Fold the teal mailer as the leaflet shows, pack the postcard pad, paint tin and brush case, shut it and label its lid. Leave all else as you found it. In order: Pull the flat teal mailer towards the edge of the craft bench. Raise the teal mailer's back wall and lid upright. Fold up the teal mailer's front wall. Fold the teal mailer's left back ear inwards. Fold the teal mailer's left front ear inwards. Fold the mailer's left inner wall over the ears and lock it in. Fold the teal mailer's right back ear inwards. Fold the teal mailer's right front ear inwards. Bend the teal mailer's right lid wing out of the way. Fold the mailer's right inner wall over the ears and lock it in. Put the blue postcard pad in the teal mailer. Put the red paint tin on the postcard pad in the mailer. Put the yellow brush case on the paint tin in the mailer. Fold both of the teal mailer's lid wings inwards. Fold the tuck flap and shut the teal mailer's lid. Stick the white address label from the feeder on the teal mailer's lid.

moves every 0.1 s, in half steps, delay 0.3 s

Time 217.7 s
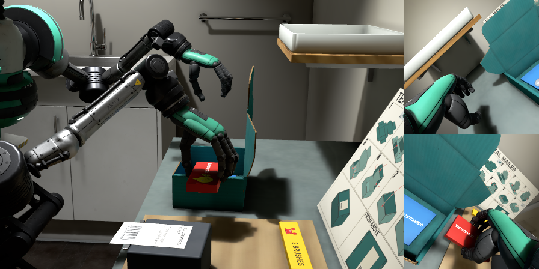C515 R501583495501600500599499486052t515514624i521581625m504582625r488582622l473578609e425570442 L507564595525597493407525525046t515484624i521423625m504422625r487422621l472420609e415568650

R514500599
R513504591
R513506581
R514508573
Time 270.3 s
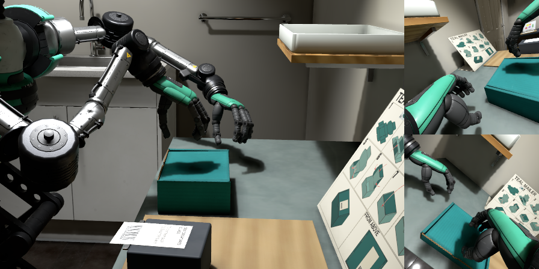C515 R488573528502600508600497505048t515517625i521578625m504583625r487580622l472593608e435564450 L515588570494589454431529566048t515484624i521422625m504420625r488420622l473418609e434524648

R502492394517500475500t501515497i500492499m500496499 L460466500544534495500e501458484
R500494392517500475500t500501500i500499500m500499500l500499500 L458466498544534495500e503458480
R500496392515500475500i500502500m500499500l500499500 L460470496542532494500e503462480
R500494398515500477500 L476480497526520496500e503476486
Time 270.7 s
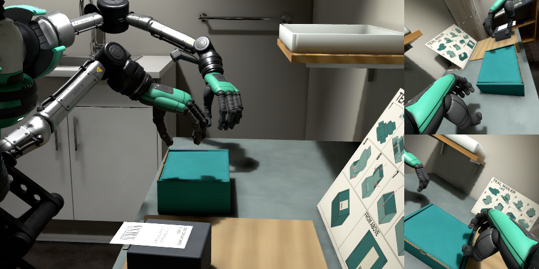C515 R490570505522595522597477504039t515520625i521573625m504575625r487575622l472579610e412561426 L507579574491599485450508586050t515486624i521421625m504420625r488420622l473418609e433512647

R499496408513498479500e421324481 Le502494494
R492500423511498483500e444370503
R486500431509500486500e444434507
R482500435509500490500
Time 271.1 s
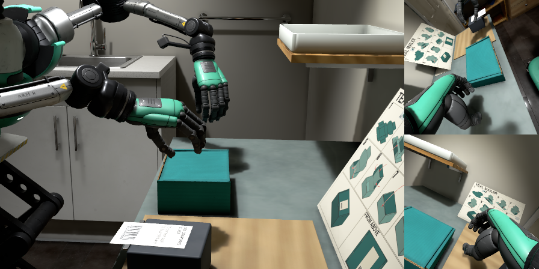C515 R491569482538586533591459500036t515522624i521573625m504574625r487574622l473576610e385536411 L499573574496599514469485594050t515486624i521421625m504420625r488420622l473418609e433505643

R481502439509500490500
R479502445507500490500
R477502451506500492500
R477502453506500492500
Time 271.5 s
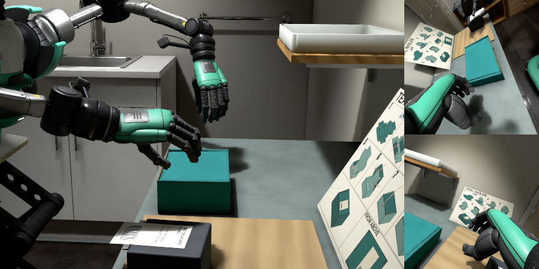C515 R489568468547579539587450498038t515521625i521574625m504574625r487574622l473576610e373518412 L500574575495599515470485594050t515486624i521421625m504420625r488420622l473418609e433505643

R475504452506500492500
R463504442507500490500
R452504427509500488500
R442504421511500487500
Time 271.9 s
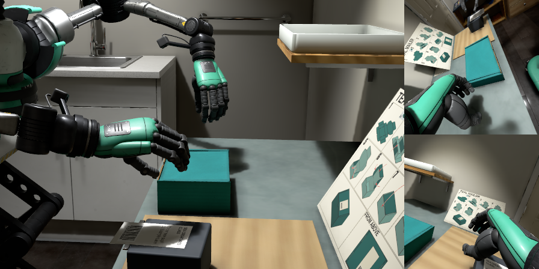C515 R484568457552574542583444496038t515521625i521574625m504574625r487574622l473576610e361526413 L499574575495599515470485594050t515486624i521421625m504420625r488420622l473418609e433505643

R436504420509500486500 L498498500
R432506420509498488500
R432506422507498490500
R453504447504500494500
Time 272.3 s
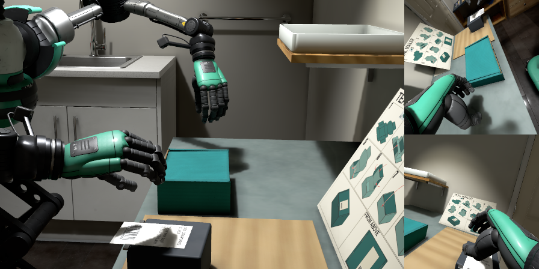C515 R473569440559566547577437492038t515521625i521574625m504574625r487574622l473576610e342542422 L499574575495599515470485594050t515486624i521421625m504420625r488420622l473418609e433505643

R481502479502500498500
hold
hold
R502498500500500500500
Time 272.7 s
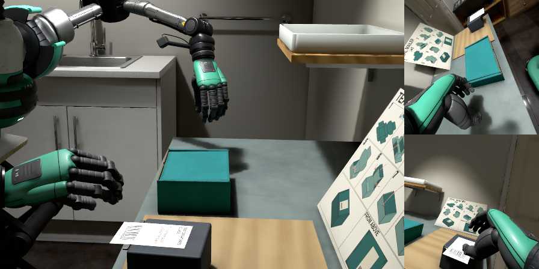C515 R462570427562560550574433489038t515521625i521574625m504574625r487574622l473576610e336545427 L499573575496599515470485594050t515486624i521421625m504420625r488420622l473418609e433505643

R500498500
hold
L498500500
hold
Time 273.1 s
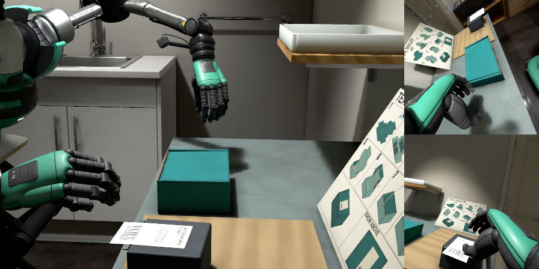C515 R462570427562560550573433489038t515521625i521574625m504574625r487574622l473576610e336545427 L499573575496599515470485594050t515486624i521421625m504420625r488420622l473418609e433505643

hold
R496524500499500486500e501550516
R492550502496500472500e498588534
R492560506494500464500e506594538
R493560510496498464500e514576531
R499556516496498470500e517558523
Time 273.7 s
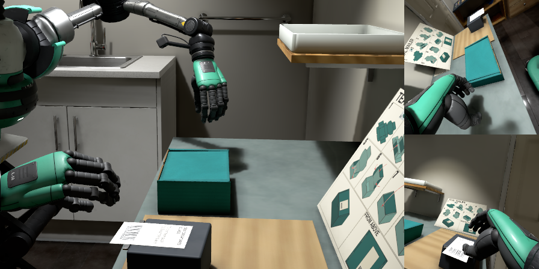C515 R462572427564558550571430490038t515521625i521574625m504574625r487574622l473576610e336549428 L499574575496599515470485594050t515486624i521421625m504420625r488420622l473418609e433505643

R503550520495500478500e519540513
R513534519499500488500e518520501
R523516515500500496500e520520501
R529506514e521548525
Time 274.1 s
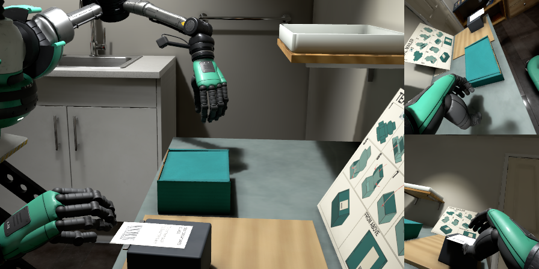C515 R461585430577541549550413493038t515521625i521574625m504574625r487574622l473576610e339568436 L499574575496599515470485594050t515486624i521421625m504420625r488420622l473418609e433505643

R527502514e522564541
R518500509e516542529
hold
hold
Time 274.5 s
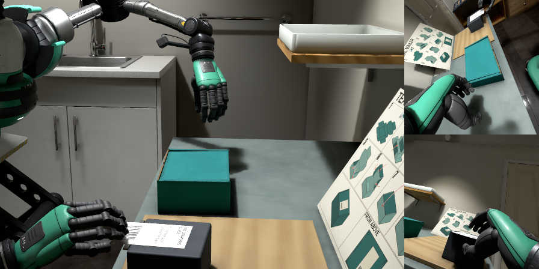C515 R465589433579538549546412494038t515521625i521574625m504574625r487574622l473576610e343573438 L499574575496599515470485594050t515486624i521421625m504420625r488420622l473418609e433505643

hold
Rt500503500i500498500m500497500r500497500l500499500
Rt500506500i500495500m500495500r500495500l500497500
Rm500495500r500495500l500497500
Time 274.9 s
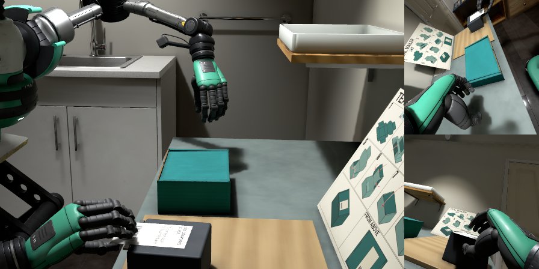C515 R468589434579538548547412494038t515521625i521574625m504574625r487574622l473576610e345579441 L499574575496599515470485594050t515486624i521421625m504420625r488420622l473418609e433505643

Rt500505500i500495500m500495500r500495500l500496500
Rt500505500i500495500m500495500r500495500l500496500
Rt500505500i500495500m500495500r500495500l500496500
Rt500505500i500495500m500495500r500495500l500495500
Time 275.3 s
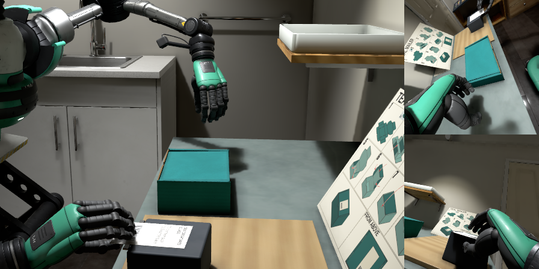C515 R468589434579538548547412494028t515526625i521569625m504569625r487569622l473573610e344579441 L499574575495599515470485594050t515486624i521421625m504420625r488420622l473418609e433505643

Rt500505500i500495500m500495500r500495500l500495500
Rt500505500i500495500m500495500r500495500l500494500
Rt500505500i500495500m500495500r500494500l500494500
Rt500505500i500495500m500495500r500497500l500494500
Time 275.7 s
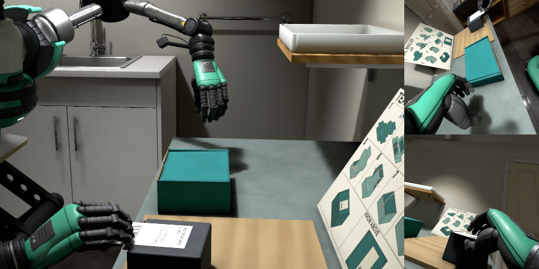C515 R468589434579538548547412494016t515532625i521563625m504563625r487563622l473568610e344579441 L499574575495599515470485594050t515486624i521421625m504420625r488420622l473418609e433505643

Rt500505500i500495500m500495500r500500499l500494500
Ri500495500m500495500l500494500
Rt500500499i500494500m500500499l500494500
Rt500507498i500498499m500498499
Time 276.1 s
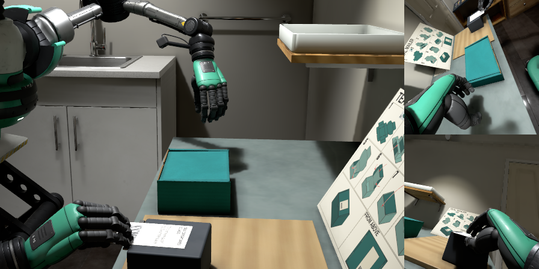C515 R468589434579538548547412494006t515537625i521558625m504557625r487559622l473561610e344579441 L499574575496599515470485594050t515486624i521421625m504420625r488420622l473418609e433505643

Rt501515494i500495497m500495497r500499500l501498499
Rt502522492i500493496m500493497r500498500l501497499
Rt502521491i499490495m500492496l501497499
Rt502519492m501491496r501497499l500498499
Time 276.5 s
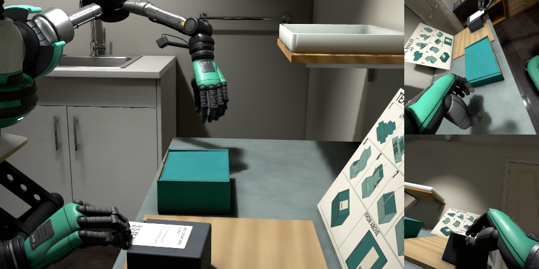C515 R468588434579538548546412494001t515538625i521552626m504557626r487560621l472556610e344579441 L499574575496599515470485594050t515486624i521421625m504420625r488420622l473418609e433505643

Rt502517493i499489495m501490496r501496499
hold
Rr500497499
Ri499490496l499500500
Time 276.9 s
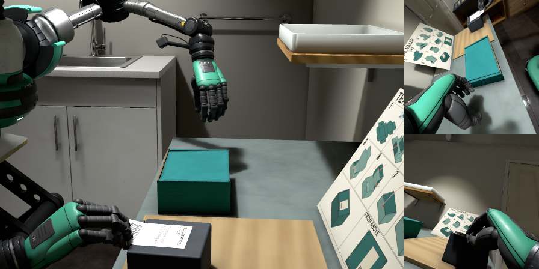C515 R468588434579538548546411494000t515543623i520553625m504557626r487559622l473554609e345579441 L499574575496599515470485594050t515486624i521421625m504420625r488420622l473418609e433505643

R500502500
R502492500
R504482498e497486488
R506474498e495476478
R506468498t501510496i500493497m500495497r500500501e496470474
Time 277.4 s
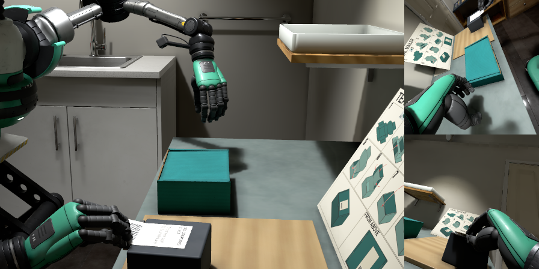C515 R468588434579538548546411494000t515543624i520553625m505556626r488559621l473554609e344578441 L499574575496599515470485594050t515486624i521421625m504420625r488420622l473418609e433505643

R506464498i500492497m500497498r500501500e498468474
R506462498e500468474
R504456498r500499500e496464474
R502448500m500496498r500500501e491460475
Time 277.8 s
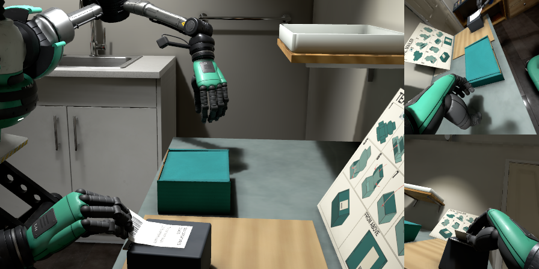C515 R469583434579538548547412494000t515543623i520554625m505554625r488556621l472554609e344574437 L499574575495599515470485594050t515486624i521421625m504420625r488420622l473418609e433505643

R500440502e489458479 L500498500
R498440502r500499500
R498462500
R498486500
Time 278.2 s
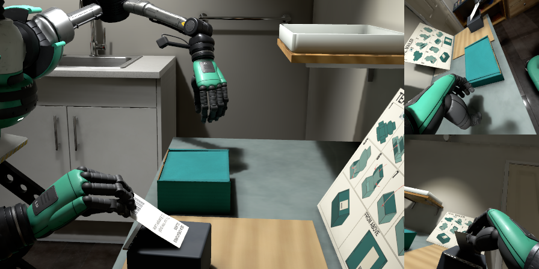C515 R470574433579538548547412494000t515543623i521554625m504554625r488557621l472554609e343566432 L499574575495599515470485594050t515486624i521421625m504420625r488420622l473418609e433505643

hold
hold
R526498534
R550498565500498500500
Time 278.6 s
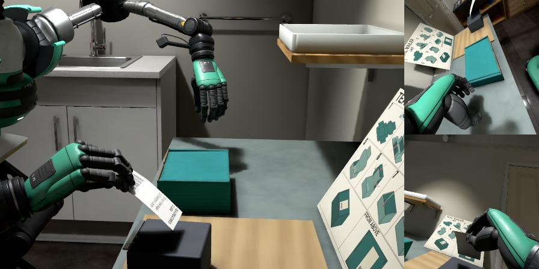C515 R469566434579538548547412494000t515543623i521554625m504554625r488556621l472554609e341562430 L499574575495599515470485594050t515486624i521421625m504420625r488420622l473418609e433505643

R546498563i499491496r500499500l501500500
R528498540500498500500t501513495i499490495m500495497
R516498527t501515494i499489495m500494497r500498499
R515498525t501510497i500492497m500496498r500499500
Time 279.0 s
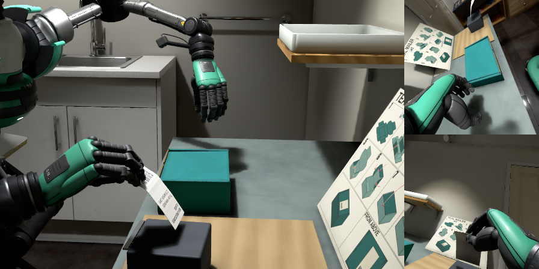C515 R475565440578538549547412494000t515543623i521554625m504554625r488556621l472554609e345563428 L499573575496599515470485594050t515486624i521421625m504420625r488420622l473418609e433505643

R515500525
R515496525500498498500t501509497e515484483
R517496525r500499500e523442457
R522500537e537418444
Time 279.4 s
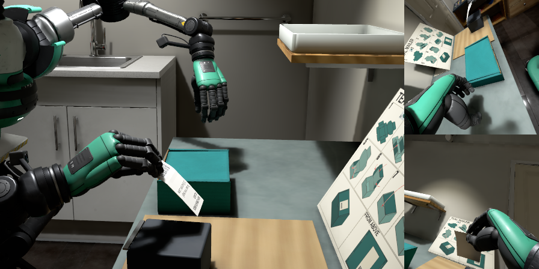C515 R480565448578538550546412494000t515543624i521554625m504554625r488554621l473554609e350566427 L499573575496599515470485594050t515486624i521421625m504420625r488420622l473418609e433505643

R527502552500500502500e555416447
R531500560500500502500e565424456
R530498572500498500500e580426463
R527498588500498500500e596430471
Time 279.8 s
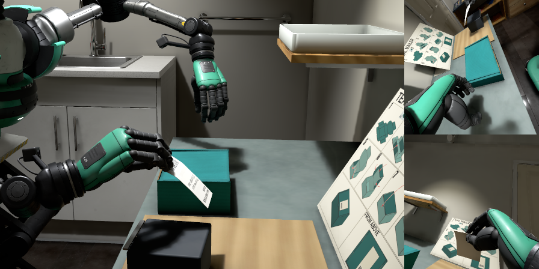C515 R484565455578537551546411495000t516543624i522554625m504554625r488553621l473554609e357551417 L499574575496599515470485594050t515486624i521421625m504420625r488420622l473418609e433505643

R520500599
R512502603498498502500
R504502604e594466505
R500502604500498500500i499491496r500499500e592486511
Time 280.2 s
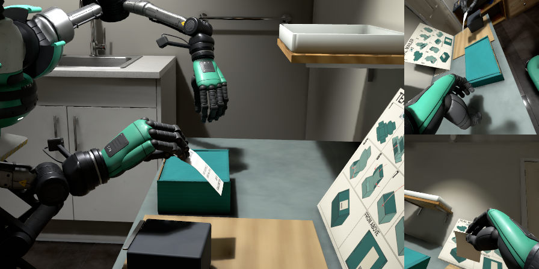C515 R489565470576537553546412496000t516543624i522554625m504554625r488553621l473554609e371540412 L499573575496599515470485594050t515486624i521421625m504420625r488420622l473418609e433505643

R500504606500496500500t500509496e589506517
R500502606e587518523
R496506606500496500500
R492508604500496500500i499492497r500499500
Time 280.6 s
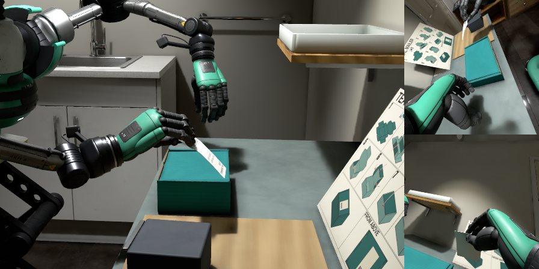C515 R490565492575538554547412497000t516543624i522554625m504554625r488553621l473554609e392532412 L499574575495599515470485594050t515486624i521421625m504420625r488420622l473418609e433505643

R490520578
R488538539498498498500
R487544511498500496500m501495498r500499500
R486542501500500494500
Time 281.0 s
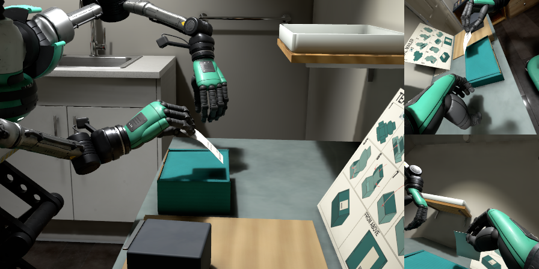C515 R490566515574538556547412498000t515543623i521553625m504554625r488552621l473554609e412536418 L499573575496599515470485594050t515486624i521421625m504420625r488420622l473418609e433505643

R488536499
R488532499m500496498r500499500
R490530499
R490528499
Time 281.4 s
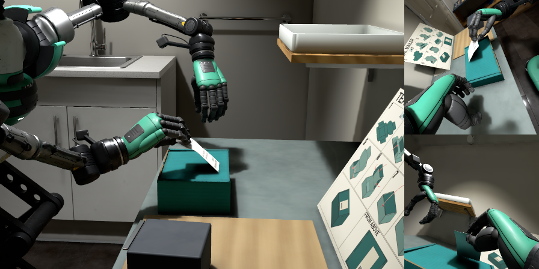C515 R487576521575536556544410498000t515542623i521553625m505554625r488551621l473554609e418542423 L499573575496599515470485594050t515486624i521421625m504420625r488420622l473418609e433505643

R492518500
hold
hold
hold
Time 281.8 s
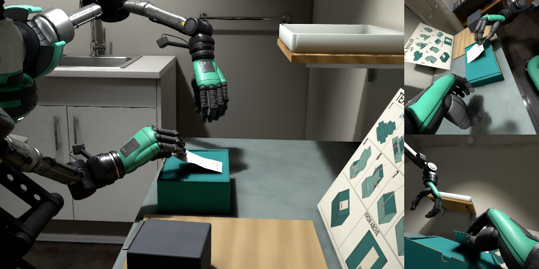C515 R485582521575536556544410498000t515542623i521553625m504554625r488550621l473554609e419545424 L499574575495599515470485594050t515486624i521421625m504420625r488420622l473418609e433505643

R500500504 L502504472
R502500506 L503508444
R502500504 L506508430
R500500504 L506508430
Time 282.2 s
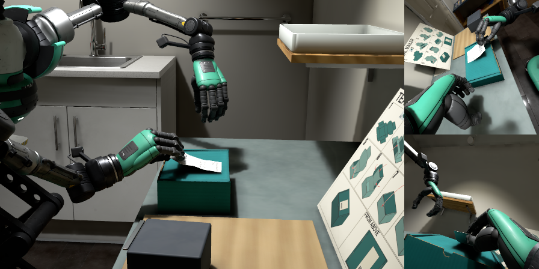C515 R484582521575536556544410498000t515542623i521553625m504554625r488550621l473554609e419545424 L499574574495599515470485594050t515486624i521421625m504420625r488420622l473418609e434505642

R500498504 L504510432
R500498506 L504508434
L506508434
L506508436
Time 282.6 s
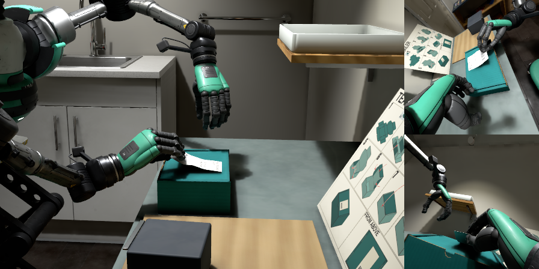C515 R485583522575536556544410498000t515542623i521553625m504554625r488550621l473554609e419545425 L500575562495599515470484594050t515486624i521421625m504420625r488420622l473418609e440504635

L502504460
L499502486
hold
hold
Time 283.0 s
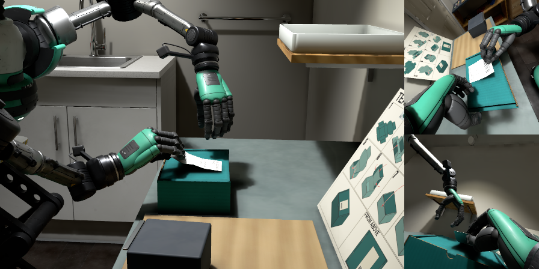C515 R485582522575536556544410498000t515542623i521553625m504554625r488550621l473554609e420546425 L501577548495599515470484594050t515486624i521421625m504420625r488420622l473418609e446503625

hold
L502500468
L504500438
L504504424
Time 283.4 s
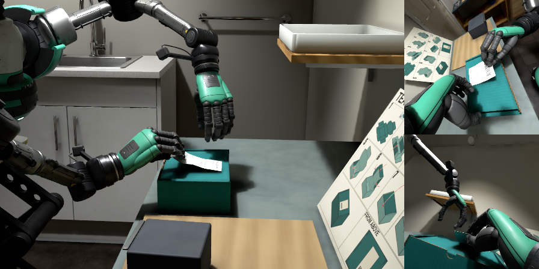C515 R485582523575536556544410498000t515542623i521553625m504554625r488550621l473554609e420546425 L501578546495599515470485594050t515486624i521421625m504420625r488420622l473418609e446503624

L504508428
L501518446
L500524468
L501528486
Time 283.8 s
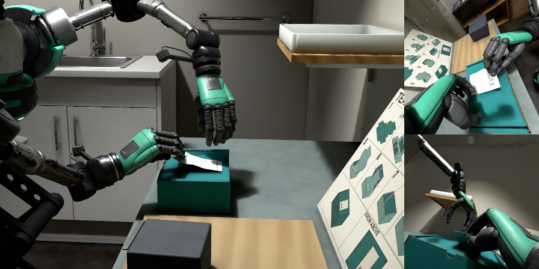C515 R485582522575536556544410498000t515542623i521553625m504554625r488550621l473554609e420546425 L502578535495599515470484594050t515486624i521421625m504420625r488420622l473418609e449503615

L500526498
L500526500
L500524500
L500514500
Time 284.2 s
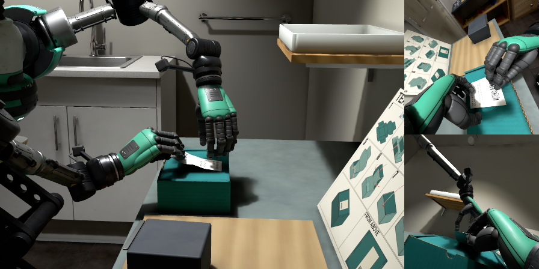C515 R485582522575536556544410498000t515542623i521553625m504554625r488550621l473554609e420546425 L502583527495599515470484594050t515486624i521421625m504420625r488420622l473418609e452505608

hold
Li500499500
hold
Rt500507498i499493497r500499500 L500502502i500498500
